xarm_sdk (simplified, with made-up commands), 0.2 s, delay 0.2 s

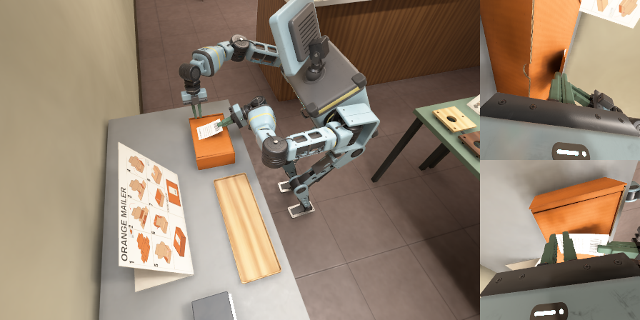R 650 -93 136, -1 24 -97, -100 2 1, 12. L 558 -18 117, 93 -1 -37, 37 -1 93, 0. Base. Camera 706 850 1000, -17 -58 -80, -96 27 1
right.set_servo_cartesian([649.8, -93.0, 136.3, 179.3, 13.7, -91.3])
right.set_gripper_position(94)
left.set_servo_cartesian([558.5, -18.0, 116.8, 112.0, -0.2, 89.0])
left.set_gripper_position(0)
base.move(0.0, 0.0, 0.0)

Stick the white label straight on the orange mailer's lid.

right.set_servo_cartesian([648.4, -32.9, 112.8, 179.6, 13.8, -91.3])
left.set_servo_cartesian([558.6, -18.6, 100.9, 112.0, -0.2, 88.9])
